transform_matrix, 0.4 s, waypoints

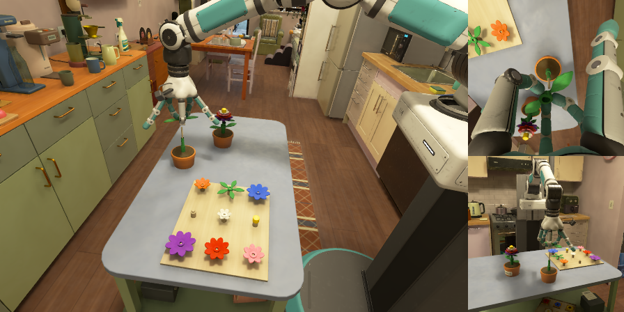R 764 -24 175, 0 0 -100, 48 -88 0, 17, tips 0 -17 133, 107 -35 135, 10 13 132, -10 14 133, -107 -35 135. Base. Camera 449 639 546, 17 -81 -57, -97 -24 6
matrix: 0.878 0.478 0.001 0.764 0.478 -0.878 0.003 -0.024 0.002 -0.002 -1.000 0.175; gripper: 0.017; thumb: 0.000 -0.017 0.133; index: 0.107 -0.035 0.135; middle: 0.010 0.013 0.132; ring: -0.010 0.014 0.133; little: -0.107 -0.035 0.135
base: 0.000 0.000 0.000

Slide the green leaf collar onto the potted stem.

matrix: 0.897 0.441 0.009 0.769 0.441 -0.898 -0.001 -0.032 0.008 0.004 -1.000 0.175; thumb: 0.000 -0.017 0.132; index: 0.110 -0.036 0.131; middle: 0.009 0.013 0.132; ring: -0.010 0.014 0.132; little: -0.110 -0.036 0.131
